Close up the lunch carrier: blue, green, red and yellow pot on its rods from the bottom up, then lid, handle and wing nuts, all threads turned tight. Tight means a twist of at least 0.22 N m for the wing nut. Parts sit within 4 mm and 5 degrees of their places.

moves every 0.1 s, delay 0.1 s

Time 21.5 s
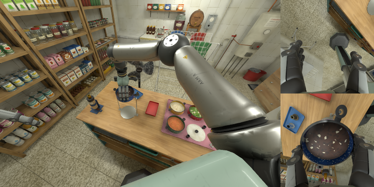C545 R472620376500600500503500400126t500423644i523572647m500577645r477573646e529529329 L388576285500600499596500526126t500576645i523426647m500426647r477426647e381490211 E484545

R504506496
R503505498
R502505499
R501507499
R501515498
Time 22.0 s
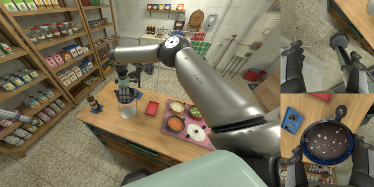C545 R472624375500600500503500400126t500423644i523572647m500577645r477573646e530530330 L388576285500600499596500526126t500576645i523426647m500426647r477426647e381490211 E484545

R502524498
R502532499
R502536499
R502537499
R502538498
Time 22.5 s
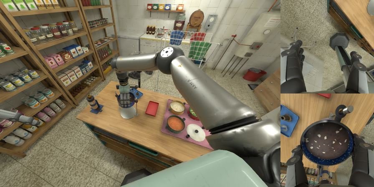C545 R472639375500600500503500400126t500423644i523572647m500577645r477573646e529540331 L388576286500600499596500526126t500576645i523426647m500426647r477426647e381490211 E484545

R502537498
R502537498
R502537499
R501537499
R502531499
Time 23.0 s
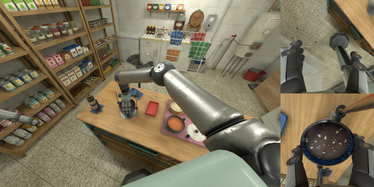C545 R472661375500600500503500400126t500423644i523572647m500577645r477573646e525555331 L388576285500600499596500526126t500576645i523426647m500426647r477426647e381490211 E484545

R501524498
R502517499
R501510498e493518494
R502503498e495512496
Re497505498
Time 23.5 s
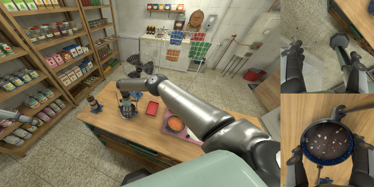C545 R472674375500600500503500400126t500423644i523572647m500577645r477573646e521566328 L388576285500600499596500526126t500576645i523426647m500426647r477426647e381490211 E484545

hold
hold
R502499499t500526508i500489504m500483506r500488504
R501498499t500508503i500496501m500494502r500496501
Rt500499500i500500501m500501500r500501500
R502496498i500501500
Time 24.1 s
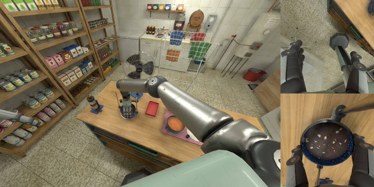C545 R472675375500600500503500400126t500421643i523573646m500578644r477573646e521567328 L388576286500600499596500526126t500576645i523426647m500426647r477426647e381491211 E484545

R502488499m500501499
R502480499t500501500i500501500r500501500
R502468498t500498498i500503499m500503498r500503499
R502457498t500494496i500507496m500507496r500507496
R501448499t500491495i500510494m500510494r500510495
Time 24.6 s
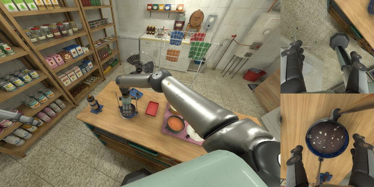C545 R472664375500600500503500400126t500420642i523576646m500580643r477576645e524561330 L388576286500600499596500526126t500576645i523426647m500426647r477426647e381491211 E484545

R502445499t500493496i500509494r500509495
R502444498m500504497
R501443498t500498498m500500499r500502498e503464498
R501444498m500499501
R504445498m500498501e501465494
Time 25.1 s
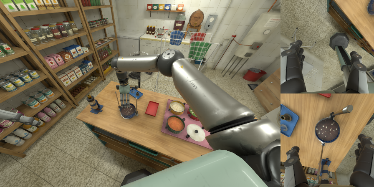C545 R472634375500600501503501400126t500413638i523585640m500588638r477586640e530541332 L388576286500600499596500526126t500576645i523426647m500426647r477426647e381490211 E484545

R517453494499498500500e516464496
R533465489499495500500e534469500
R546482485499492500500e549480503
R552496483500491500500e554489503
R556502481500490500500e556492500
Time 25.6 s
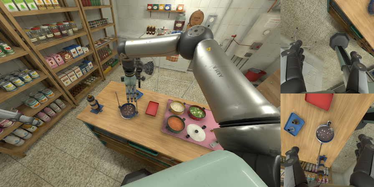C545 R487616370500600500512500401126t500413637i523586639m500586639r477586639e546524331 L389576286500600499596500526126t500576645i523426647m500426647r477426647e381490211 E484545

R554503481499490500500e553496497
R553505481499490500500e552499494
R552509481500490500500
R551515482500489499500
R550520482499489499500
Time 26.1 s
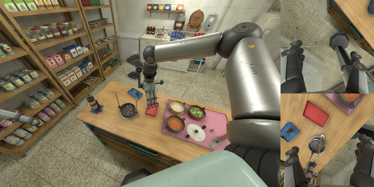C545 R516619360499600501530501405126t500413637i523586639m500586639r477586639e576522329 L388576286500600499596500526126t500576645i523426647m500426647r477426647e381491211 E484545

R547525484499490500500
R545530484500489500500
R544533484500489500500
R543534485500489500500
R542534485500489500500e532529486
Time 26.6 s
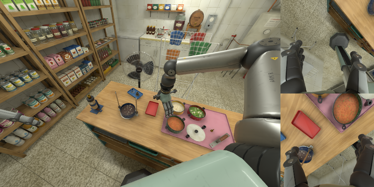C545 R540635352500600500549500413126t500413637i523586639m500586639r477586639e598530322 L388576286500600499596500526126t500576645i523426647m500426647r477426647e380490211 E484545

R541534485500489500500e533533483
R542535484500489500500e533534479
R542533485500489500500e530530477
R538530486500490500500e525525478
R533527488500491500500e519520481
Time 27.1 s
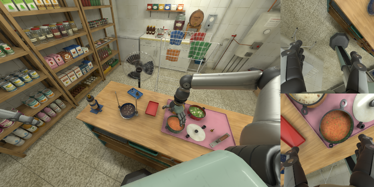C545 R562654344499600500566500425126t500413637i523586639m500586639r477586639e617546311 L388576286500600499596500526126t500576645i523426647m500426647r477426647e380490211 E484545

R525520491500494499500e514513486
R516513493501496499500
R506505496
R502501498500499500500
R500499499
